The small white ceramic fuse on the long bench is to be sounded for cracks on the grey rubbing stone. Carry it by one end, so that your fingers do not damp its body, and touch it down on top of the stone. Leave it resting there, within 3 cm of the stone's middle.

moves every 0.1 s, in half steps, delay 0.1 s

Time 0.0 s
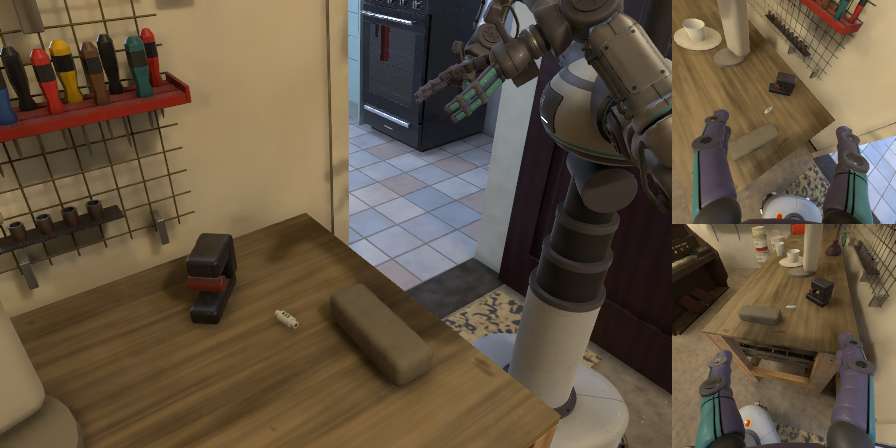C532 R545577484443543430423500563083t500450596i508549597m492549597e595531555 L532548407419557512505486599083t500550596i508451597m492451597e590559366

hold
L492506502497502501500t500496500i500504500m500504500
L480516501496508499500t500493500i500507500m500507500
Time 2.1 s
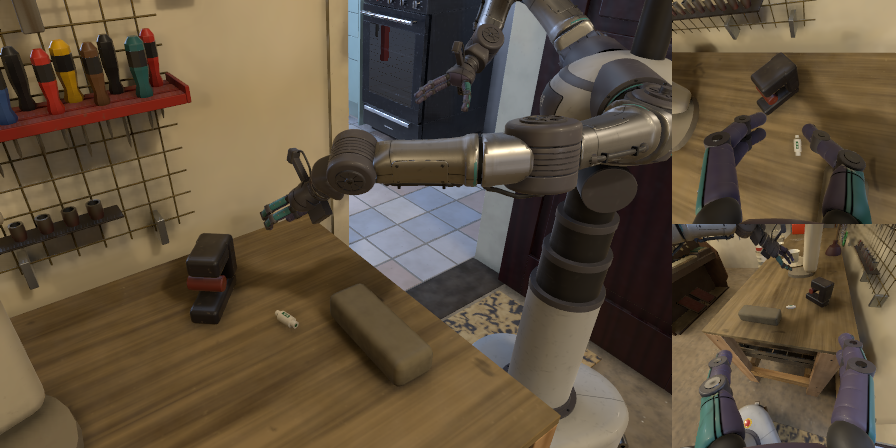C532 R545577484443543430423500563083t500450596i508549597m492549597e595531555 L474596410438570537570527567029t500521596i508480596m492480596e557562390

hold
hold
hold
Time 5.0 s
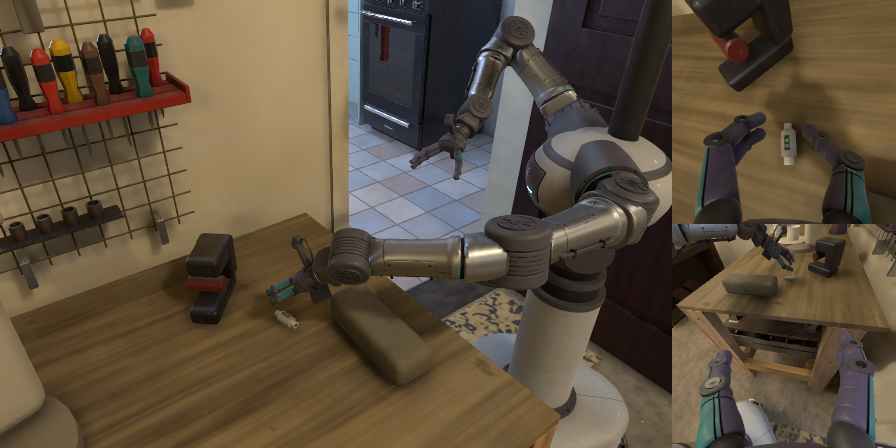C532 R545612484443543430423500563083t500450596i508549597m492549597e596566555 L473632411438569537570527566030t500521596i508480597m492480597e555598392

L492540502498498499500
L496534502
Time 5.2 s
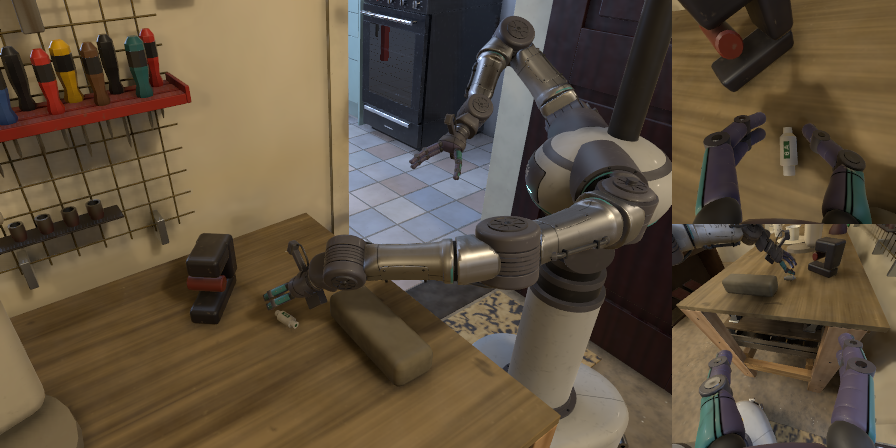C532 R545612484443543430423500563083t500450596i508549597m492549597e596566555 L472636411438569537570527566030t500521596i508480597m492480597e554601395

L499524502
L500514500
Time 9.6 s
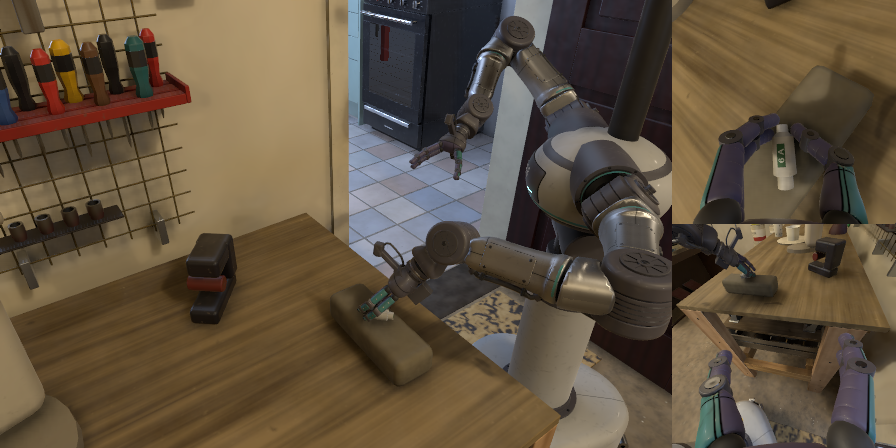C532 R545612484443543430423500563083t500450596i508549597m492549597e595566555 L507630399433574505536526590011t500511595i508491596m492487597e584597368

Lt500494498i500504498m500509497
Lt500495499i500502499m500507498
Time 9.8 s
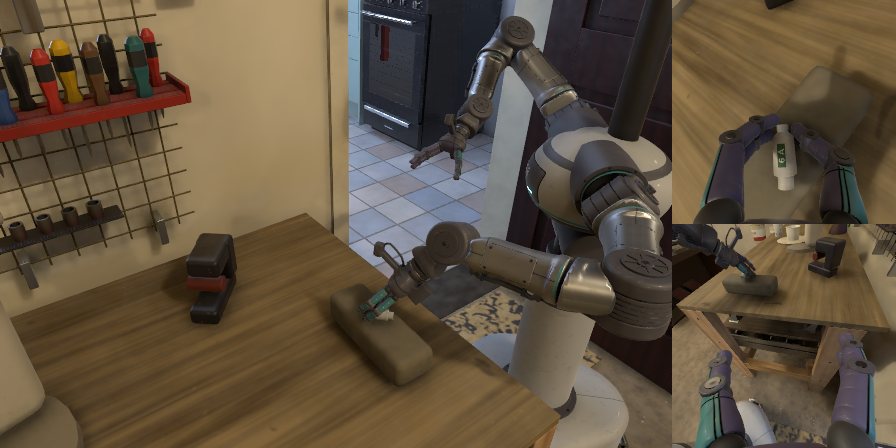C532 R545612484443543430423500563083t500450596i508549597m492549597e595566555 L507630399432574505536526590011t500511595i508491596m492488597e584597368

Lt500498500i500501500m500502500
L500498500t500500499i500499500m500499500
Lt500501500
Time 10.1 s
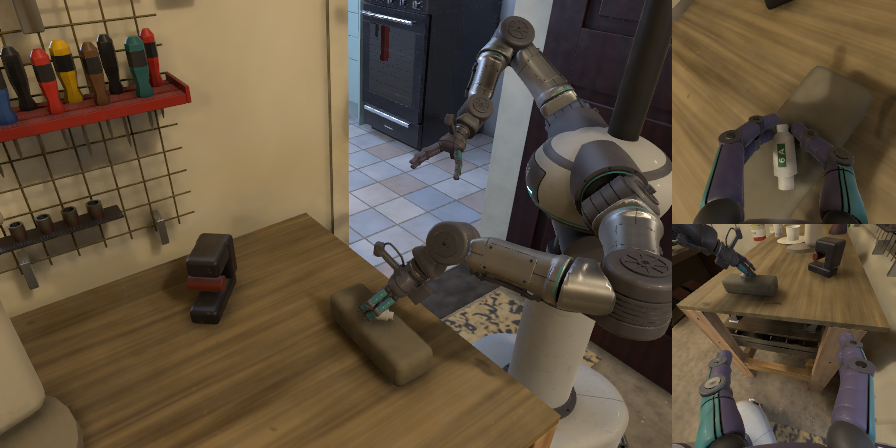C532 R545612484443543430423500563083t500450596i508549597m492549597e595566555 L507629399432574505536526590012t500512596i508491596m492487597e584597368

L500496500i500499500m500499500
L500494500t500501500i500499500
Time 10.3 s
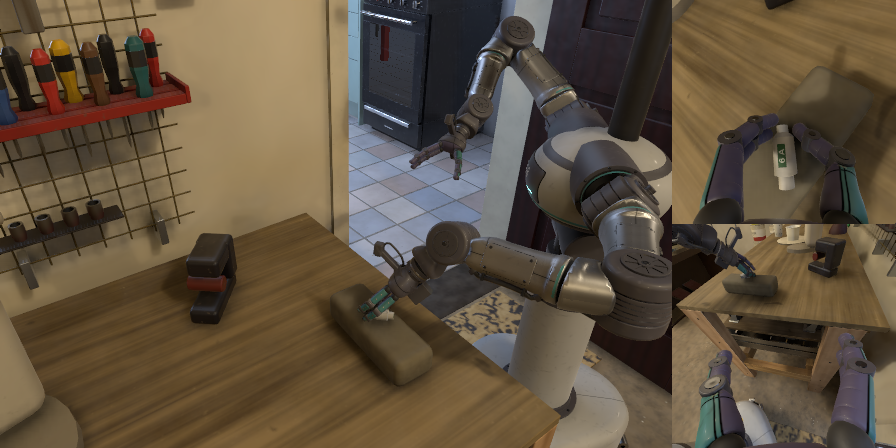C532 R545612484443543430423500563083t500450596i508549597m492549597e595566555 L507629399433574505536526590014t500513596i508490596m492486597e584597368

L500490500t500503500i500497500m500497500
L502482501t500507500i500491500m500494500
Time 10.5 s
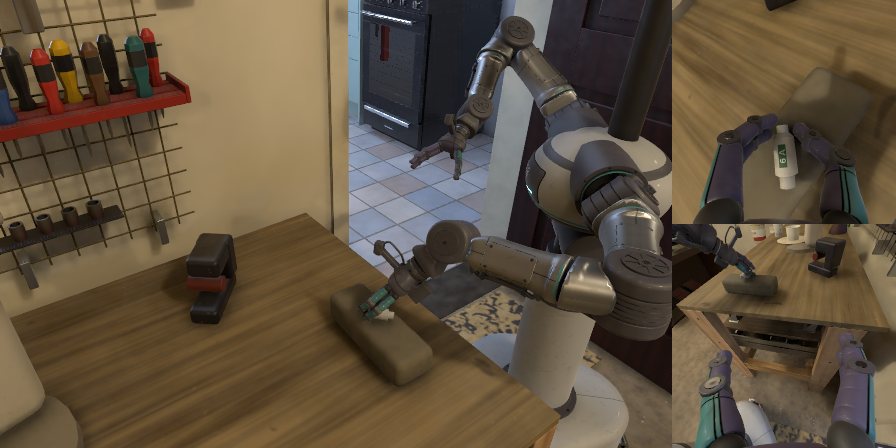C532 R545612484443543430423500563083t500450596i508549597m492549597e595566555 L507629399433574505536526590015t500513596i508489596m492486597e584597368

L504472501t500510500i500488500m500491499
L510458500t500512500i500486500m500489499
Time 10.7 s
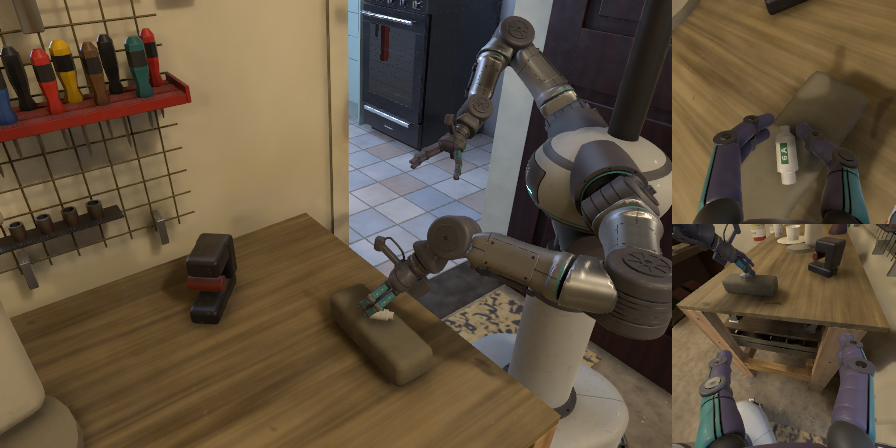C532 R545612484443543430423500563083t500450596i508549597m492549597e595566555 L507626399432574505535526590022t500517596i508485596m492482597e584596368

L517444500t500513500i500486500m500488500
L530434499t500513500i500487500m500487500
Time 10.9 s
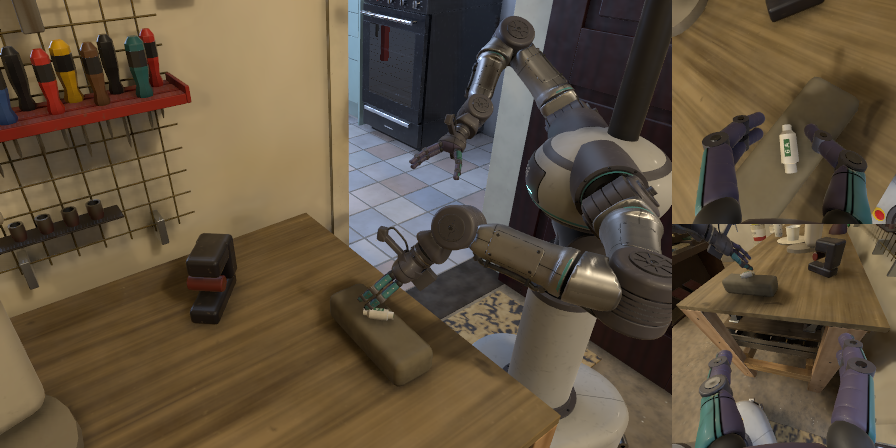C532 R545612484443543430423500563083t500450596i508549597m492549597e595566555 L509621399432574505535526590036t500524596i508477596m492476596e585596368

L538432497t500510500i500490500
L541442497m500494500
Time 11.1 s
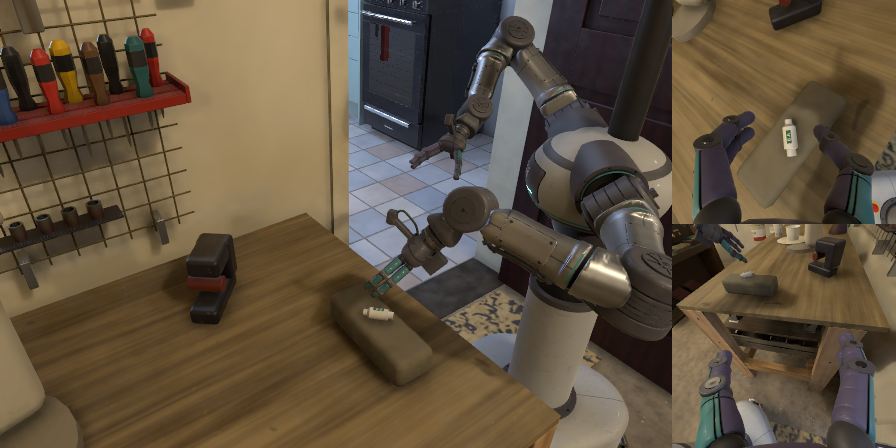C532 R545612484443543430423500563083t500450596i508549597m492549597e595566555 L512614399432573505535526590052t500532596i508469597m492469597e586596367

L537456496
L526470498
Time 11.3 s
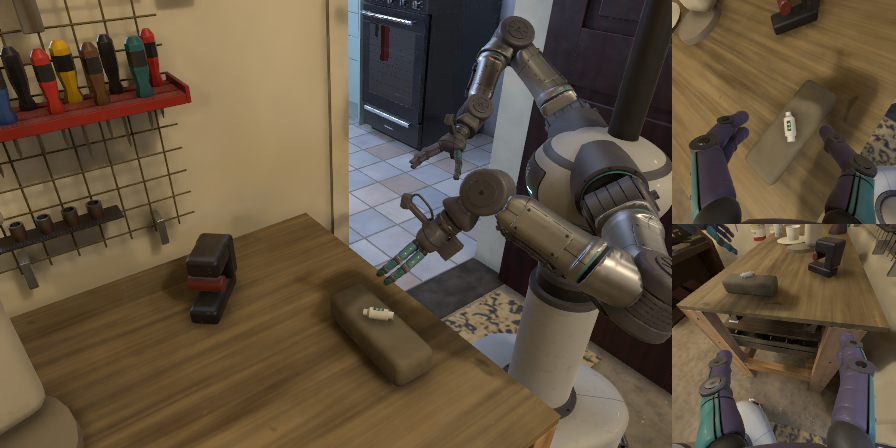C532 R545612484443543430423500563083t500450596i508549597m492549597e595566555 L517608398432573505536526590059t500536596i508466597m492465597e588596367

L514482500i500499500
L507492500
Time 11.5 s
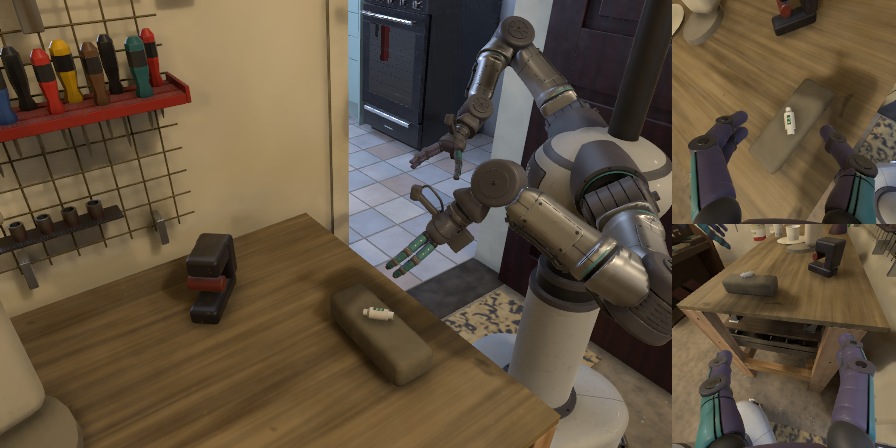C532 R545612484443543430423500563083t500450596i508549597m492549597e595566555 L519605398432574505536526590060t500536596i508465597m492465597e589597366

hold
hold
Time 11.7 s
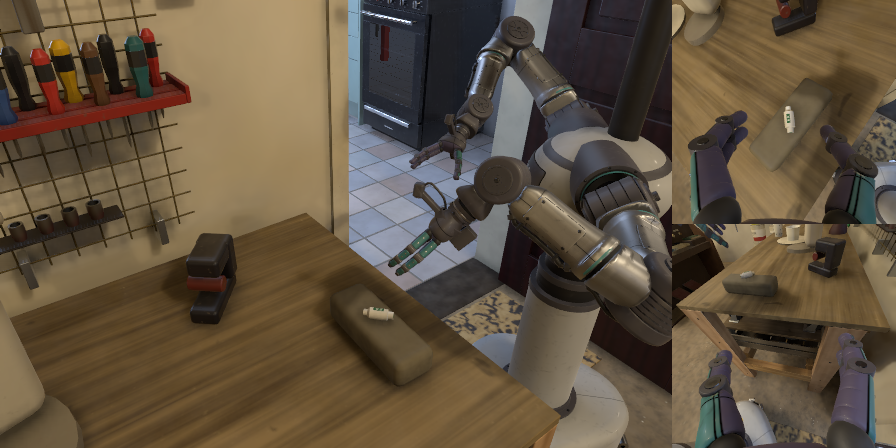C532 R545612484443543430423500563083t500450596i508549597m492549597e595566555 L520605398432574505536526590060t500536596i508465597m492465597e589597366

hold
hold
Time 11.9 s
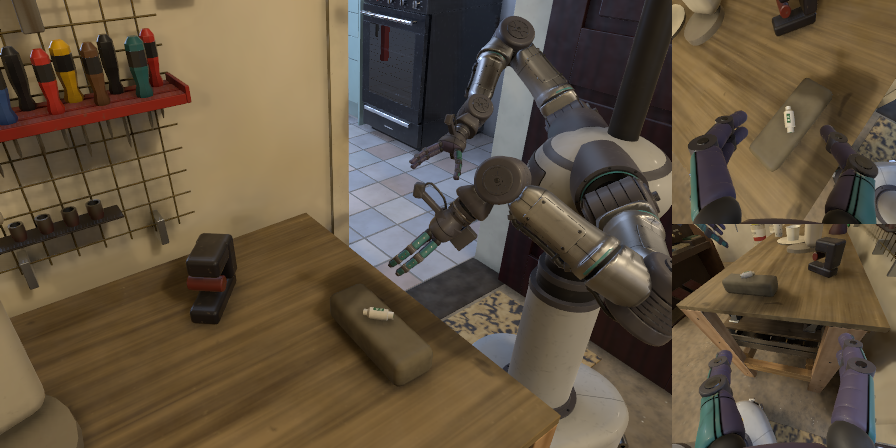C532 R545612484443543430423500563083t500450596i508549597m492549597e595566555 L520605398432574505536526590060t500536596i508465597m492465597e589597366

hold
hold
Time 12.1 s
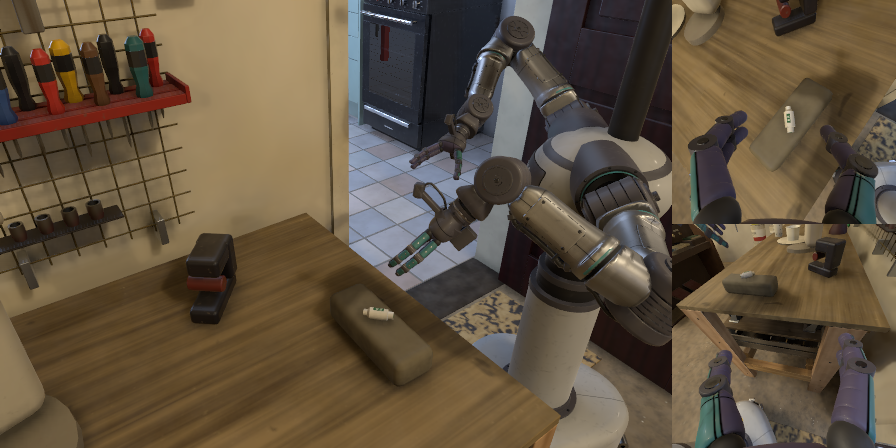C532 R545612484443543430423500563083t500450596i508549597m492549597e595566555 L520605398432574505536526590060t500536596i508465597m492465597e589597366

hold
hold
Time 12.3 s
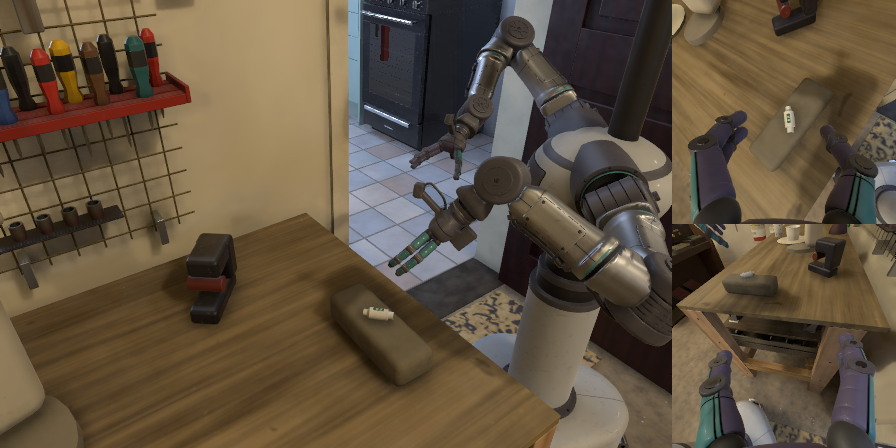C532 R545612484443543430423500563083t500450596i508549597m492549597e595566555 L520605398432574505536526590060t500536596i508465597m492465597e589597366

done
